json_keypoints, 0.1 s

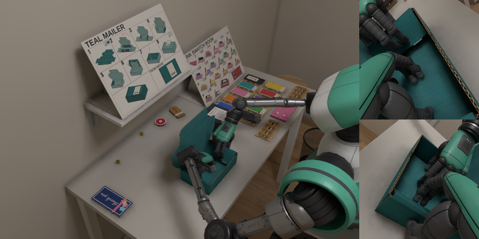R 473 -81 45, -1 11 -99, 1 99 11, 31, tips 15 24 124, 23 70 125, 6 72 124, -10 40 64, -21 39 58. L 484 50 17, 1 0 -100, 0 100 0, 49, tips 15 -15 124, 24 -79 125, 6 -78 125, -10 -40 66, -21 -39 60. Base. Camera -14 855 1112, 47 -60 -64, -80 -60 -1
{"right": {"points": [473.9, -94.4, 164.4, 473.0, -106.5, 42.2, 473.3, -55.4, 48.0], "thumb": [15.1, 24.4, 123.6], "index": [23.0, 70.0, 124.8], "middle": [6.3, 71.8, 124.4], "ring": [-9.6, 40.1, 63.5], "little": [-20.9, 39.1, 57.6]}, "left": {"points": [482.7, 50.4, 137.2, 483.4, 84.4, 17.2, 483.7, 15.9, 17.3], "thumb": [14.9, -14.9, 124.2], "index": [23.7, -79.1, 125.3], "middle": [6.2, -77.8, 125.2], "ring": [-10.1, -39.9, 66.2], "little": [-21.2, -38.7, 59.8]}, "base": [0.0, 0.0, 0.000]}

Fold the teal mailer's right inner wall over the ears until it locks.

{"right": {"points": [475.9, -80.7, 155.9, 474.6, -105.2, 36.1, 474.5, -58.7, 35.6], "thumb": [15.2, 28.4, 123.1], "index": [23.1, 66.5, 124.8], "middle": [6.3, 71.2, 124.3], "ring": [-9.6, 40.1, 63.7], "little": [-20.6, 39.1, 57.4]}, "left": {"points": [482.8, 52.9, 123.1, 482.7, 86.2, 3.2, 482.8, 20.7, 2.9], "thumb": [13.9, -16.7, 124.5], "index": [23.7, -75.5, 125.3], "middle": [6.1, -79.9, 126.0], "ring": [-10.2, -39.9, 66.0], "little": [-20.8, -38.6, 59.9]}}
